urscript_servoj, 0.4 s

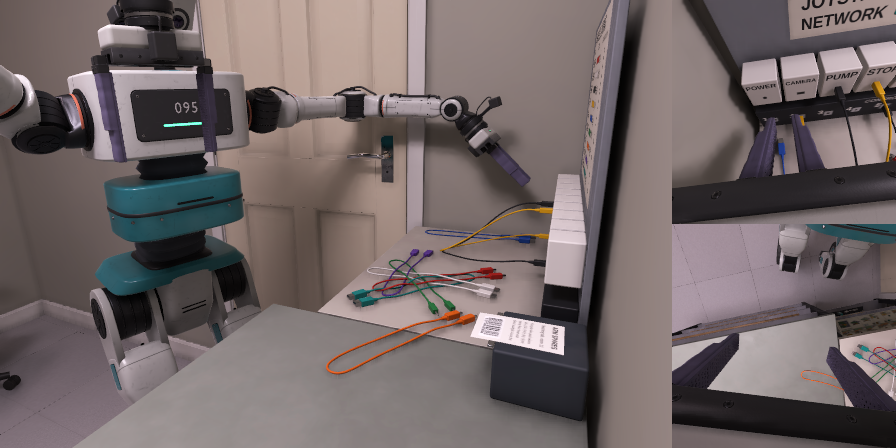R joints 131 36 -96 109 -53 97 -107, 350 -128 1133, 0 0 -100, 0 100 0, 128. L joints 65 91 -68 75 86 -42 7, 518 716 978, 66 25 -71, 35 -94 0, 23. Torso joints 351. Base. Camera 1013 -391 1193, -71 64 -27, 68 73 -4
servoj([2.2801, 0.6319, -1.6738, 1.9025, -0.9261, 1.6857, -1.8610]) # right
rq_move(0) # right
servoj([1.1335, 1.5886, -1.1931, 1.3123, 1.5046, -0.7336, 0.1281]) # left
rq_move(209) # left
set_torso([0.351])
set_base([0.000, 0.000, 0.0000])

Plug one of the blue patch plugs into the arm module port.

servoj([0.9777, 1.5410, -1.3130, 1.1968, 1.6772, -0.4703, 0.0041]) # left
rq_move(203) # left
set_base([0.000, 0.000, 0.0003])
